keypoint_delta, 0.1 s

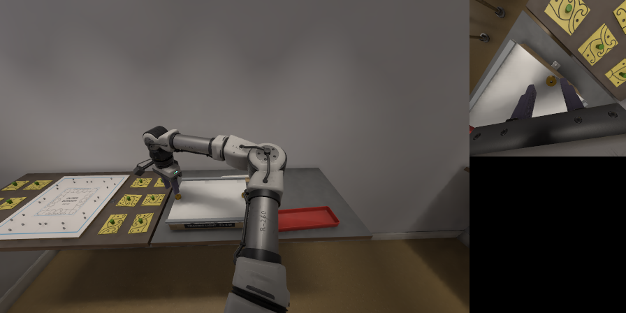R -254 449 463, -1 100 0, -83 0 55, 45. Base. Camera 591, 0 54 84, 100 0 0

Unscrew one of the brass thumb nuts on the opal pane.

R501513504500500500500500498 B500500500
